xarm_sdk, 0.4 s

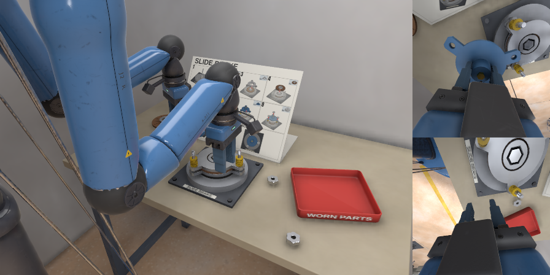R 358 -205 133, 1 -1 -100, 99 13 0, 38. L 432 29 150, 0 -1 -100, -38 -92 1, 43. Base. Camera -140 -574 586, 65 56 -52, 63 -77 -4
right.set_servo_cartesian([357.5, -204.8, 133.3, 179.8, 0.8, 97.6])
right.set_gripper_position(345)
left.set_servo_cartesian([432.3, 28.9, 150.3, 179.5, 0.0, -22.4])
left.set_gripper_position(389)
base.move(0.0, 0.0, 0.0)

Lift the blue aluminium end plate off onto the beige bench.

right.set_servo_cartesian([366.5, -103.9, 145.3, 179.9, 0.1, 97.6])
left.set_servo_cartesian([428.6, 131.5, 110.1, 179.8, 0.0, -22.4])
left.set_gripper_position(301)
base.move(0.1, 0.0, 0.0)
